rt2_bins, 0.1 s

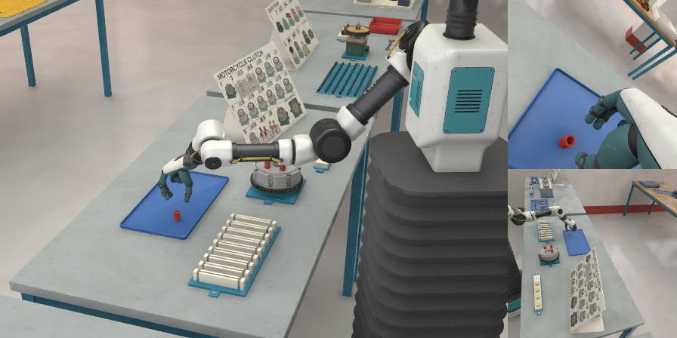R 640 -225 78, -1 -1 -100, 91 -42 -1, 39, tips 15 20 125, 24 74 125, 6 74 125, -10 41 66, -21 39 60. Base. Camera 517 1468 1054, -5 -88 -47, -100 5 1

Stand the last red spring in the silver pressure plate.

0 128 128 128 128 128 128 150 128 128 128 128 128 128 128 128 128 128 128 128 128 128 128 128 128 128
